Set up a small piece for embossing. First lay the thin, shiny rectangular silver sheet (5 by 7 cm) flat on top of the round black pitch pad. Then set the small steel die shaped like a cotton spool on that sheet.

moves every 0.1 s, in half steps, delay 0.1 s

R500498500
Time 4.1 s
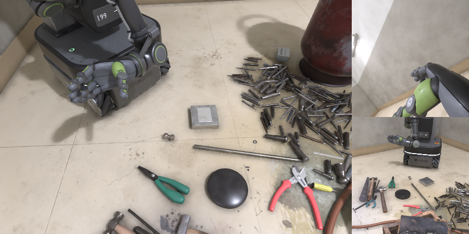C551 R457581334504495400401484497083t516498613i525600610m507602614r489602610l471598591e450522392

R500504500
R500518500e500520500
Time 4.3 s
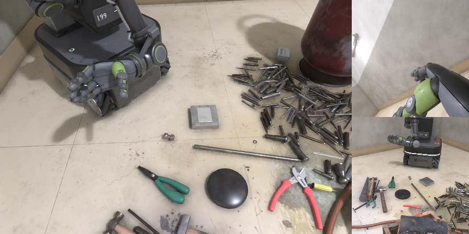C551 R457581334504495400401484497083t516498613i525600610m507602614r489602610l471598591e450522392

R499534502e499536502
R499540502e497542501
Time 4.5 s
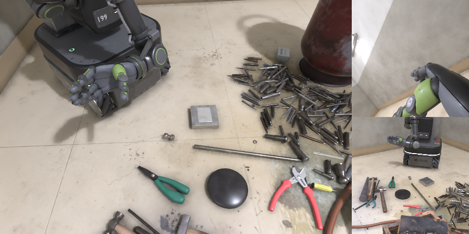C551 R457584334504495400401484497083t516498613i525600610m507602614r489602610l471598591e450524391

R500530500e499534502
R500516500e500518500
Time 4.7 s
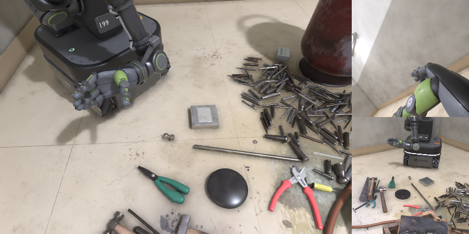C551 R456588334504495400401484497083t516498613i525600610m507602614r489602610l471598591e450528392

hold
hold
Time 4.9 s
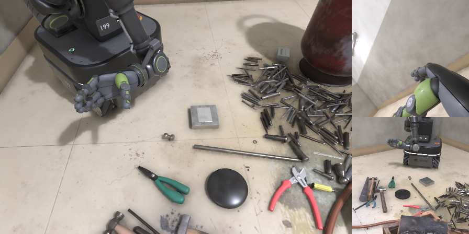C551 R456589334504495400401484497083t516498613i525600610m507602614r489602610l471598591e450531392

hold
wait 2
Ri498500500m499487500r500495502l500499500
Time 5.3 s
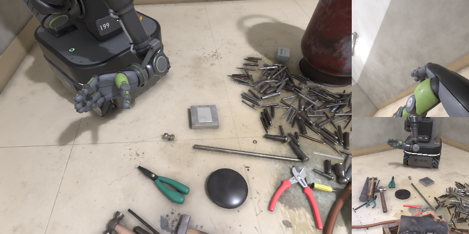C551 R456589334504495400401484497083t516498613i525600610m507602614r489602610l471598591e450531392

Ri495500500m499464491r498472501l500486505
Ri494500499m499453472r499448484l502461501
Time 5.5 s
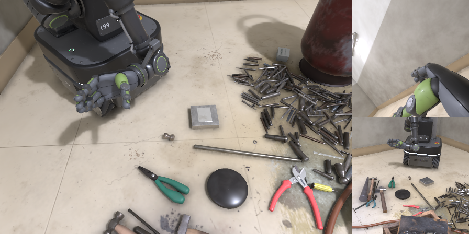C551 R456589334504495400401484497083t516498613i524600610m506595615r489599611l471596591e450531392

Ri494500499m500463458r500451459l504449481
Ri498501500r500473456l503462464
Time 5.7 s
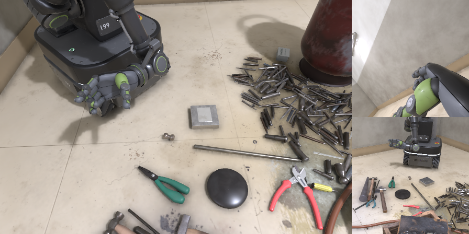C551 R456589334504495400401484497065t516498613i520600609m505559597r488560605l472571596e450531392

Ri498501500m501496485r500495469
Rm501499495
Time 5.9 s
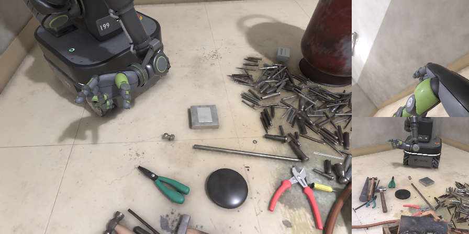C551 R456589334504495400401484497061t516498613i518601609m506550574r488545572l474543569e450531392

Ri499499500m500500497r500501495l501500496
R505500504504500501500t500505500i499495501l500501497
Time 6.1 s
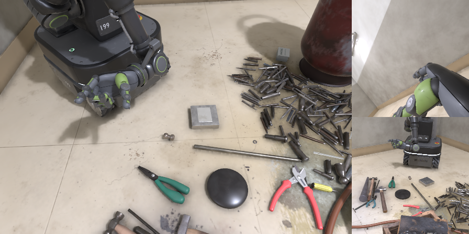C551 R456589334504495400401484497061t516498613i517600609m506550573r488546565l474543560e450531392

R514506507511498506500t500509498i499492501m500500499
R523512513520496510500t500512494i500489496
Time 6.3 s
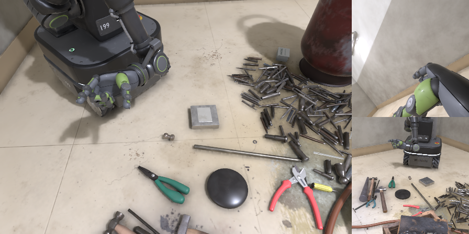C551 R457589335504497400402483496057t516501613i517597610m506550571r488546564l474544559e450531392

R530518518529494515500t501512489i500492495
R533520521534492517500t501506493i501496494
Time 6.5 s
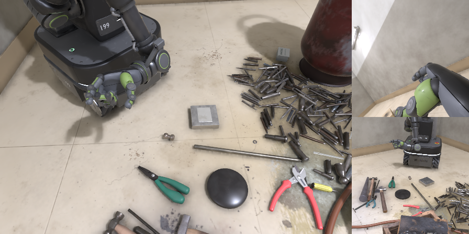C551 R460591336506506400402479493044t516509610i517589608m506550571r488546564l474544558e450530392

R535520522534492517500t501504493i501497494
R535522522534490517500t500502500i500498499
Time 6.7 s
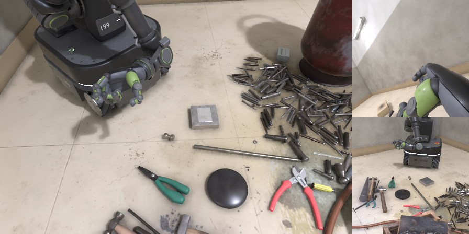C551 R463594339508519402404474487038t517514605i517587604m506550571r488546564l474544558e449529392

R535522520533488519500t501510499i501491500m500500498r500500498l500500499
R535520520533486519500t500501500i500499500m500500499r501500500l500499500
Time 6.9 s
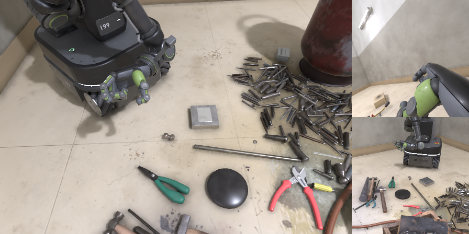C551 R467597341510531405407470480036t517515604i518585603m506550571r488546564l474544558e448529391

R535520520532486518500t501507498i501493498m500500499r500500499l500500499
R535522520532486518500t500511497i501490497m500500497r500500498l500500498
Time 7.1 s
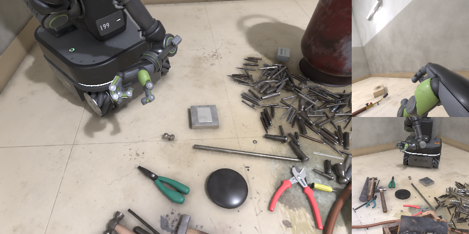C551 R471599343512543410410466472031t518519603i518582603m506550570r488546563l474544558e447528391

R533522519532486518500t501513496i502488497l501500498
R533522519532484518500t499494500i499506500m500500502r500500501l500500501
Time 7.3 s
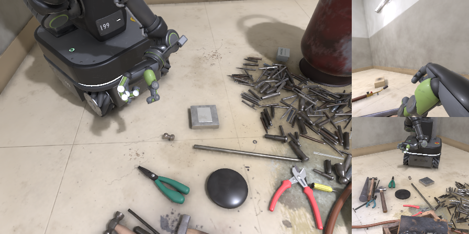C551 R475602345513554417414464464021t518525602i519575601m506550568r488546562l474544556e447528390

R533522519532482518500t500488500i499512500
R534522517532480518500
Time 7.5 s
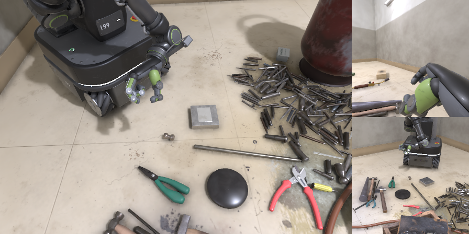C551 R478605347513564424419463455022t518525601i519577601m506550569r488546562l474544557e446528389

R534522517530480518500t500494499r500500501
R533522519528478517500
